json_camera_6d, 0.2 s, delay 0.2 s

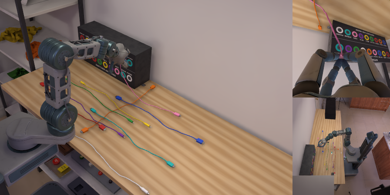R -122 -211 1536, 21 4 98, -50 -85 15, 13, tips 0 -21 156, 21 0 156, 0 11 158, -6 0 158. Base. Camera 1026, 5 -79 -62
{"arm": {"position": [-0.122, -0.211, 1.536], "rotation": [-0.840, 0.518, 0.160, -0.499, -0.854, 0.148], "gripper": 0.013, "thumb": [0.000, -0.021, 0.156], "index": [0.021, 0.000, 0.156], "middle": [0.000, 0.011, 0.158], "ring": [-0.006, 0.000, 0.158]}, "base": [0.000, 0.000, 0.000]}

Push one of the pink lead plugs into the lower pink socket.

{"arm": {"position": [-0.185, -0.170, 1.598], "rotation": [-0.871, 0.404, 0.281, -0.341, -0.907, 0.247], "gripper": 0.000, "thumb": [0.000, -0.003, 0.146], "index": [-0.006, -0.001, 0.140], "middle": [0.000, -0.021, 0.135], "ring": [0.024, 0.000, 0.135]}, "base": [0.000, 0.000, 0.000]}
